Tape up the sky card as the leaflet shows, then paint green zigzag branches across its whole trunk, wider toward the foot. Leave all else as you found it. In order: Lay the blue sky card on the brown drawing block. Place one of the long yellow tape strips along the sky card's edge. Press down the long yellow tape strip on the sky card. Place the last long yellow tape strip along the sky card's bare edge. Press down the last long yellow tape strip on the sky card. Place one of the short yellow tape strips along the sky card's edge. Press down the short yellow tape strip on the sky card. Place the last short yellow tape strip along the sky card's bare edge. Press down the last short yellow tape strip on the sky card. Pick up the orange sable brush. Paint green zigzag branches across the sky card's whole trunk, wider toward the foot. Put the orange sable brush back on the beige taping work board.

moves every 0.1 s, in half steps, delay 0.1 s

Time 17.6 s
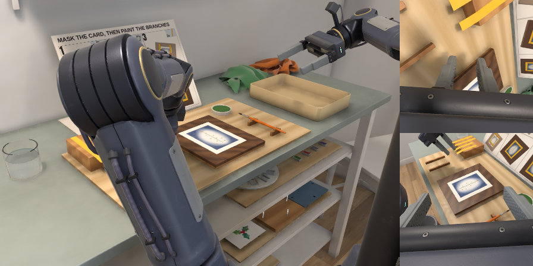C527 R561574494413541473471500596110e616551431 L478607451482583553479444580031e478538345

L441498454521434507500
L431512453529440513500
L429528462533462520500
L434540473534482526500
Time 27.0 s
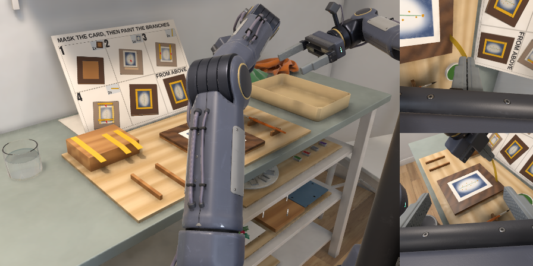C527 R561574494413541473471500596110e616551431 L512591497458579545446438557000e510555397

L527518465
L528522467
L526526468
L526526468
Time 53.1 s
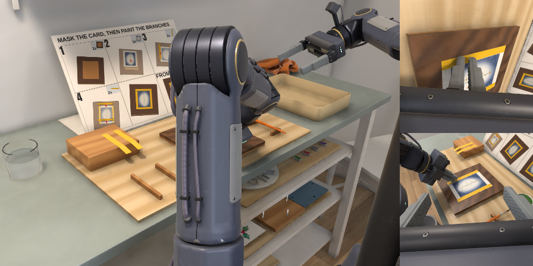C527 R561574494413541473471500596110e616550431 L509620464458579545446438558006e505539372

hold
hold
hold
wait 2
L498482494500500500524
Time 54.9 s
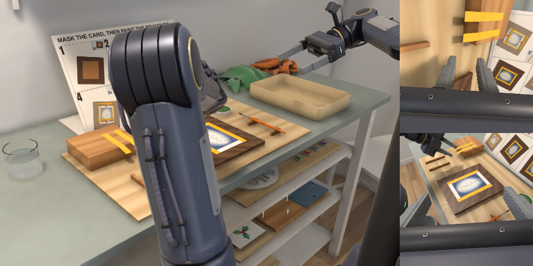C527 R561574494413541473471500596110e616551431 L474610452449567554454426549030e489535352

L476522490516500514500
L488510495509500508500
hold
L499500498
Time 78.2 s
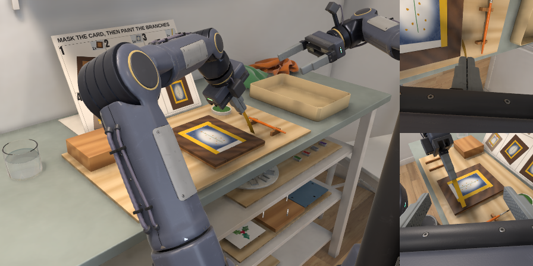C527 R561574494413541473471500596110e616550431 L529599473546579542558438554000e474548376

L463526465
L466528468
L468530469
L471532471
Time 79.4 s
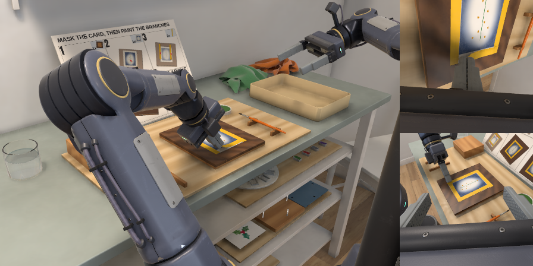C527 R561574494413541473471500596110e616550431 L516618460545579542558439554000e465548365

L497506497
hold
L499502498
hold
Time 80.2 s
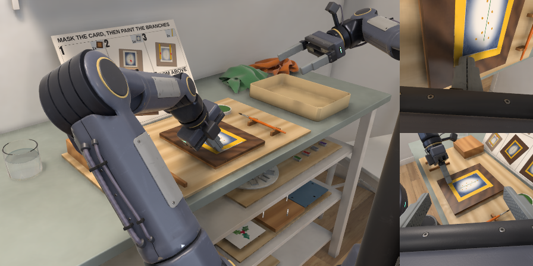C527 R561574494413541473471500596110e616550431 L516620460545579542558439554000e465548365

hold
hold
hold
hold
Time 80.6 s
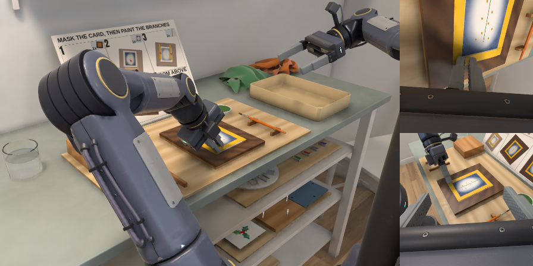C527 R561574494413541473471500596110e616550431 L516620460545579543557438554006e465548365

L498498494
L493496491
L488496487
L485494484
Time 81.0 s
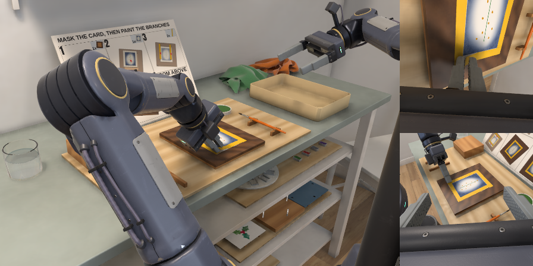C527 R561574494413541473471500596110e616550431 L515619459545579543557438554006e464548364

L482494482
L480492481
L483490484
L490482488
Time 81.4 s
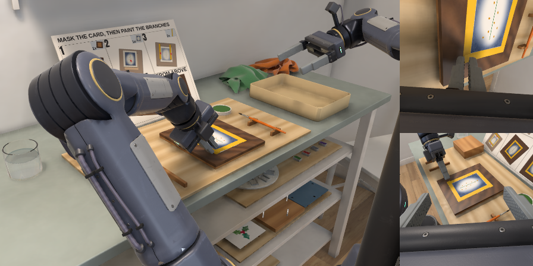C527 R561574494413541473471500596110e616550431 L511618456545579543557438554006e464547360

L504476501
L518474513
L536478531
L554486549
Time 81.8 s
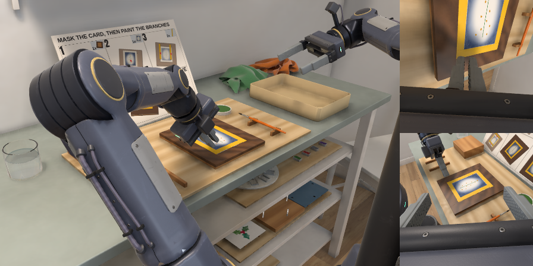C527 R561574494413541473471500596110e616550431 L513614458545579543557438554006e464546359

L568492562
L572498563500500500500
L566506558
L555518549
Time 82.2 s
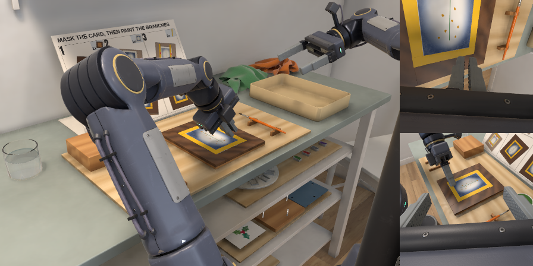C527 R561574494413541473471500596110e616550431 L526613470545579542558439554006e469549373

L539524535
L522524519
L508520506
L502514499
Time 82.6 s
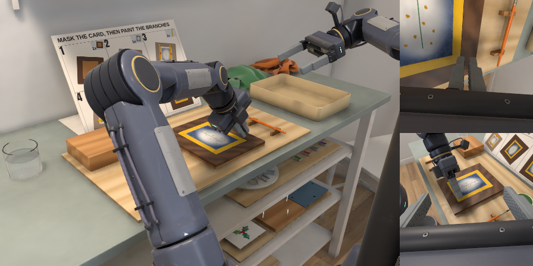C527 R561574494413541473471500596110e616550431 L534618477545579542557438554006e473552383

L499506498
hold
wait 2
L499500498
hold
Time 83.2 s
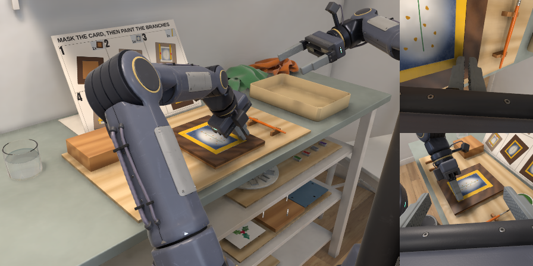C527 R561574494413541473471500596110e616550431 L534619477545579542557438554006e473553384

hold
L499500496
L496500493
L488500489
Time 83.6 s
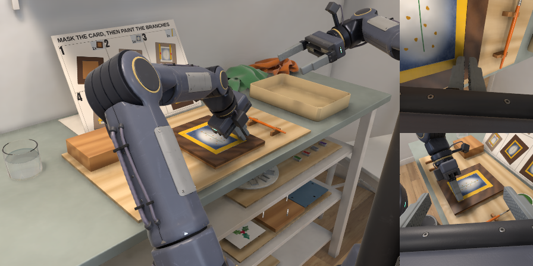C527 R561574494413541473471500596110e616550431 L534620477545579542557438554006e473553384

L479500479
L468502469
L460500463
L460500462
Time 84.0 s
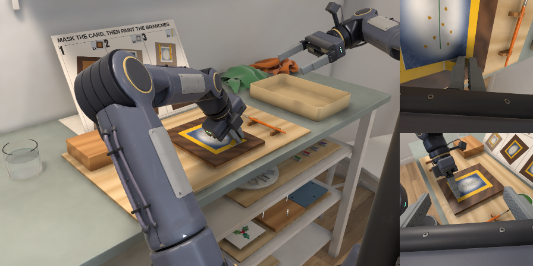C527 R561574494413541473471500596110e616550431 L530620473545579543557438554006e471552380

L457506460
L460502462
L454500457
L452502455
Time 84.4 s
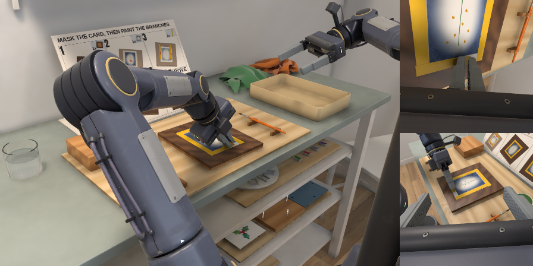C527 R562574494413541473471500596110e616550431 L522619466545578543557437553005e466550373

L463502467
L485500484
L496500495
hold
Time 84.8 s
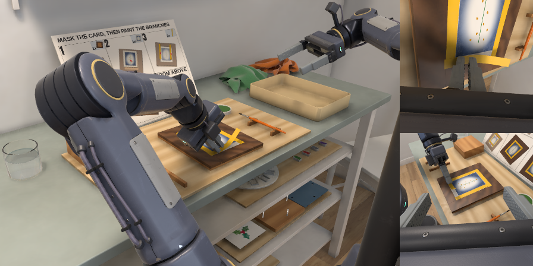C527 R561574494413541473471500596110e616550431 L516620460545578543557438554006e463549366

hold
hold
L499494498
L502490499
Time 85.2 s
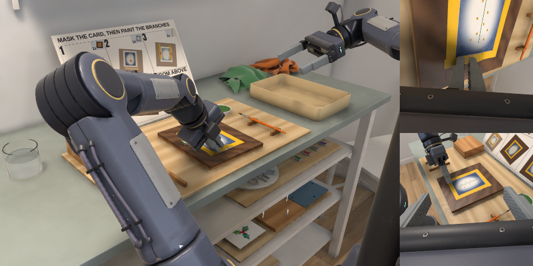C527 R561574494413541473471500596110e616550431 L516620460545579542557438554006e463549366

L513484511500502500500
L524482520500506500500
L530488527500506500500
L530498525500506500500
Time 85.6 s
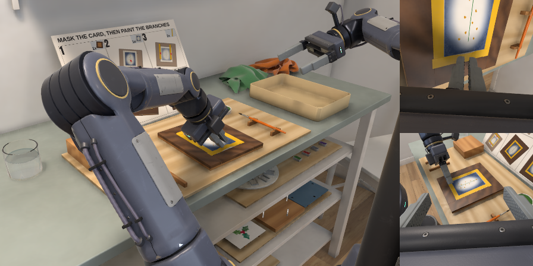C527 R561574494413541473471500596110e616550431 L519617463546579541559438552006e464549368

L522504519
L513506509
L505504503
hold
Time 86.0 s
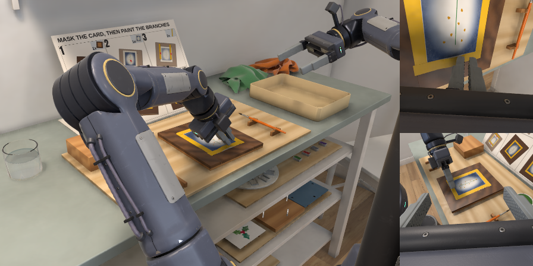C527 R561574494413541473471500596110e616550431 L523618467547579540560439551006e466551374

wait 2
L497500497
L496504495
L496504493
L496504495
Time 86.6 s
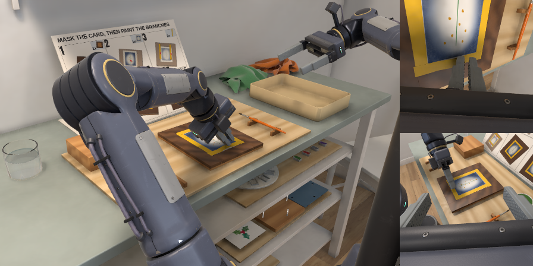C527 R561574494413541473471500596110e616550431 L523619467547579540560438551006e465551374

hold
L499502498
L499502498
hold
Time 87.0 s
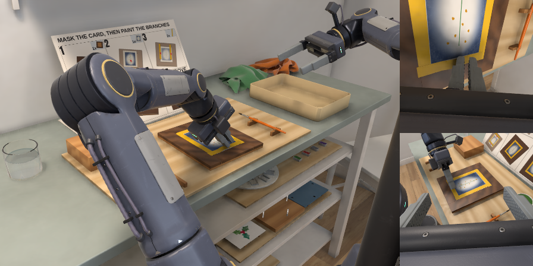C527 R561574494413541473471500596110e616550431 L522619466547579540560438551006e465551373

hold
hold
R492510502499514498460 L496480495
R483524507499530496460 L488458487
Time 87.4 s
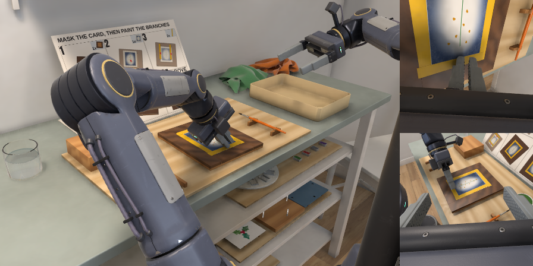C527 R561574494413541473471500596110e616550431 L522620466547579540560438551006e465551374

R478538510498546494460 L468428474503492497500
R473548516498556492460 L446412463505482496500
R472554518500562492460 L427410454509468493500
R474554520499562490460 L417422451510462493500
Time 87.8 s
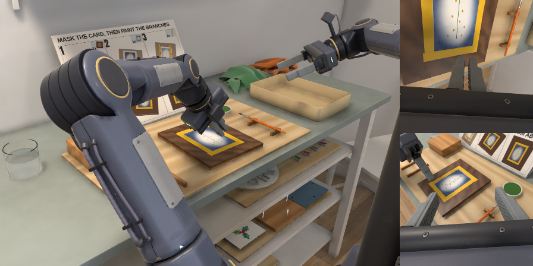C527 R557581497410544498499502600078e618544420 L516607462545577545556437554006e465547363

R478554519497564490467 L410426447512456490500
R478556519497566490500 L410426447514456492500
R480558516499564490500 L422436452512460492500
R482562516499562490500 L433446461509466493500
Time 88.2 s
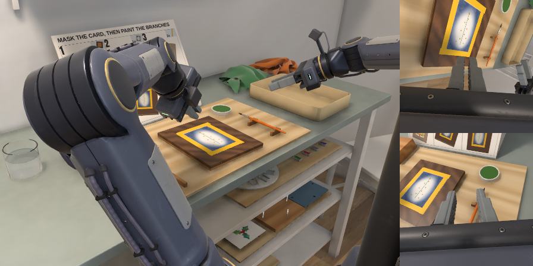C527 R552593501421549536542503591030e619539408 L499592452534570562535429561006e473539338

R487562512500550494500 L450462471505476495500
R490564509499536496500 L465474479503484497500
R497554505499518498500 L482486488502492499500
R498538499
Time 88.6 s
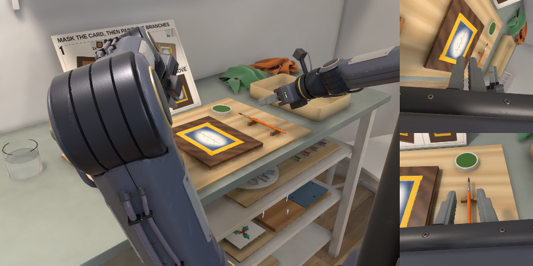C527 R549606504440553560571500570030e617539407 L488583445524566571520425563006e483537326

R504520499
R501506498500500500500
hold
hold
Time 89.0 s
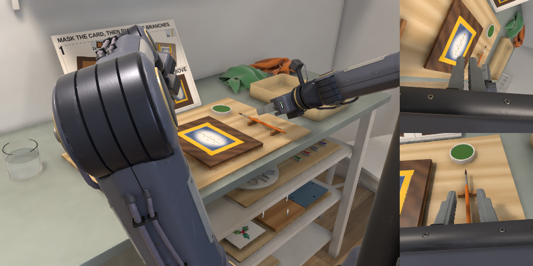C527 R549612504442553562573500568030e618540410 L487582445523566572519425563006e484537325

R499498498
hold
R498508501
R493526504
R490540509
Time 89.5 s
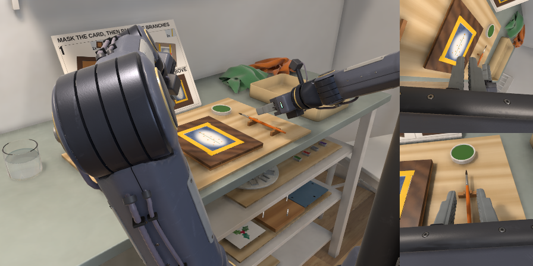C527 R549612504442553562573500568030e618540411 L487582445523566572519425563006e484537325

R490544509
R493540504499500498500e550544552
R494532502e564552550
R499514502501500502500e561548539
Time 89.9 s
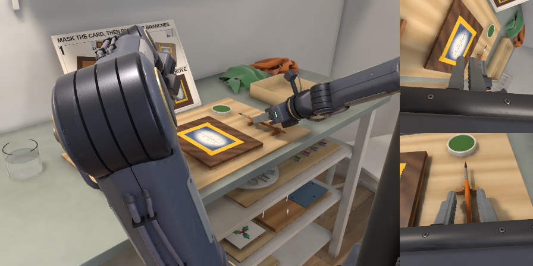C527 R547621506443554561573500568030e624546420 L487582445523566572519425563006e484537325

R499504502e540534524
hold
hold
R499498498502500499500
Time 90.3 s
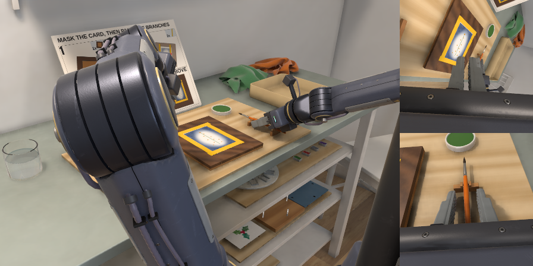C527 R546623506442554561573501568030e632553426 L487582445523566572519425563006e484537325

R499498498
hold
hold
R501498498500500500470
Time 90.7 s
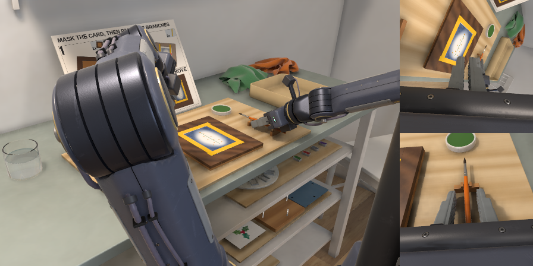C527 R546623506442553562573500568030e633554426 L487582445523566572519425563006e484537325

hold
R499498498
hold
hold
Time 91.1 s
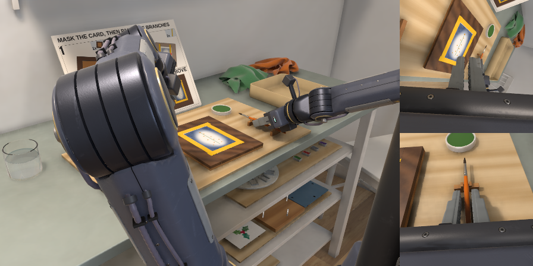C527 R546623506442554562573500568009e633554426 L487582445523566572519425563006e484537325

hold
hold
Re489490497
Re481486493
hold
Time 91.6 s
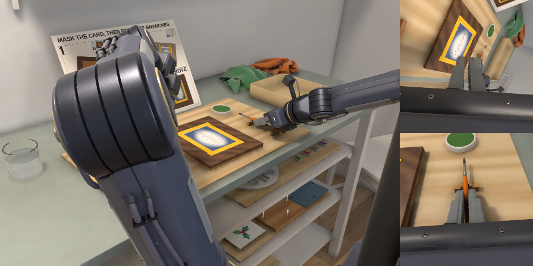C527 R546623506442553562573500568007e632553426 L487582445523566572520425563006e484537325

R499496498e478484490
R499482498
R498464499501498498500
R498456501506492492500
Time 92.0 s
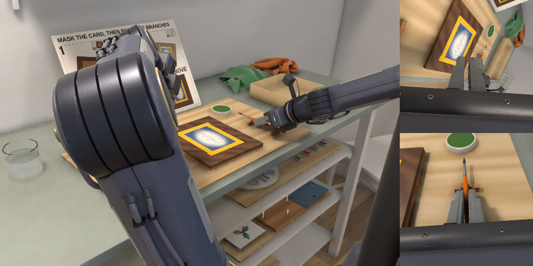C527 R546622506442554562573500568007e627549423 L487582445523566572519425563006e484537325

R495452504515484485500
R494458508521476473500
R487460512531464462500
R479462514540452451500
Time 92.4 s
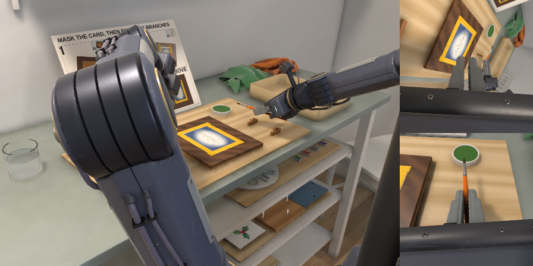C527 R545613507442554560565486575007e616541415 L487582445523566572519425563006e484537325

R476464519551442444500
R475466522555436438500
R475472522556436440500
R473474520558432440500
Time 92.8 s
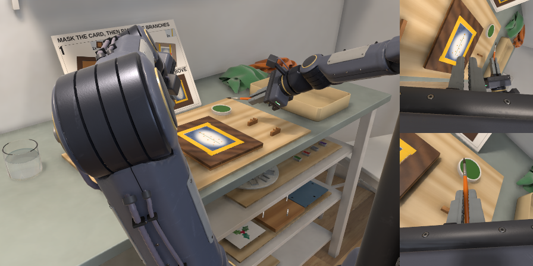C527 R540606511440557556520443580007e611541416 L487582445523566572519425563006e484537325

R473478520558430442500
R473480522560428441500
R473486520559428444500
R473490520557430446500
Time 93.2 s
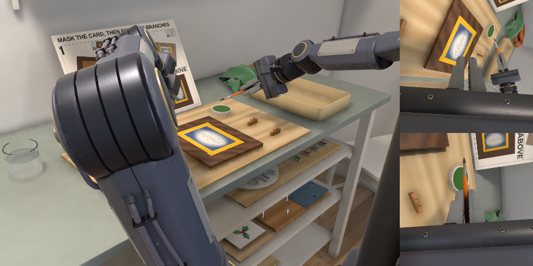C527 R534601516439561551457421544007e609543422 L487582445523566572519425563006e484537325

R473492520559426446500
R471496521561424445500
R473500520560426449500
R474502520559428452500
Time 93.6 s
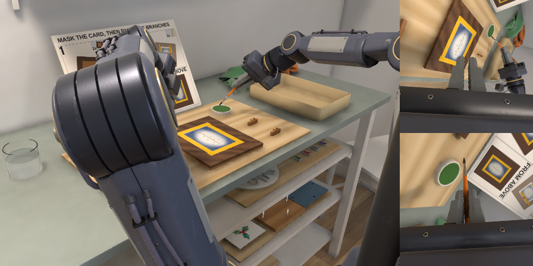C527 R529600521438565545422440480007e607548430 L487582445523566572519425563006e484537325

R476504519556430455500
R480506516546440464500
R483508513537450471500
R488508508529464479500
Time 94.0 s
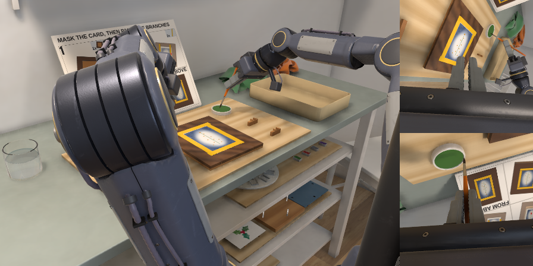C527 R523601525438568540433482428007e605554438 L487582445523566572519425563006e484537325

R493506504521476486500
R498502501509488493500
hold
R499498498500500500500
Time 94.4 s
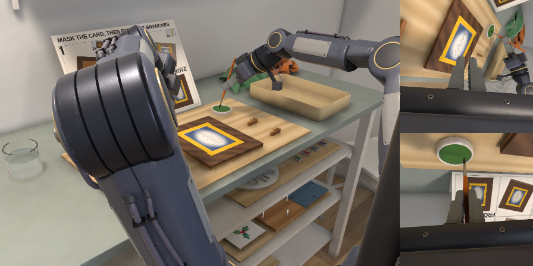C527 R522603526438569538448500415007e604557441 L487582445523566572519425563006e484537325

hold
R499500498
R501504498501500502500
R501508498
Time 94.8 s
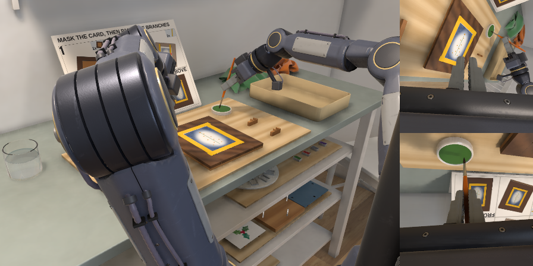C527 R522603526438569538448500415007e604557441 L487582445523566572519425563006e484537325

hold
R499502498
hold
hold
hold
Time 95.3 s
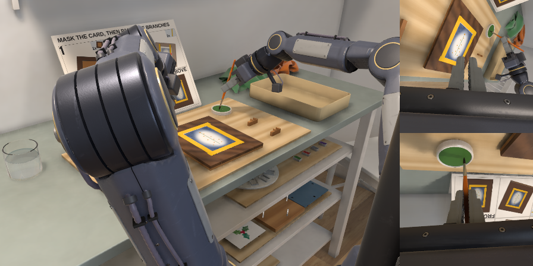C527 R522604526438568538448500415007e605557441 L487582445523566572519425563006e484537325

hold
R503502503
R510502514
R518502526
R524502535
R520504527
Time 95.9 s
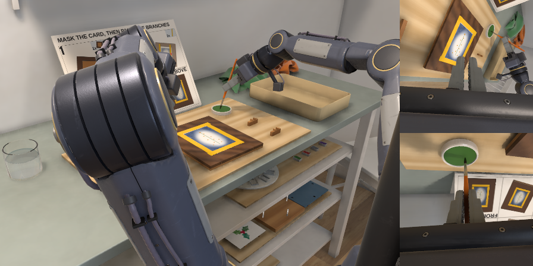C527 R523604529437568538448499415007e605558442 L487582445523566572519425563006e484537325

R504504501
R490502480
R481502468
R482502472
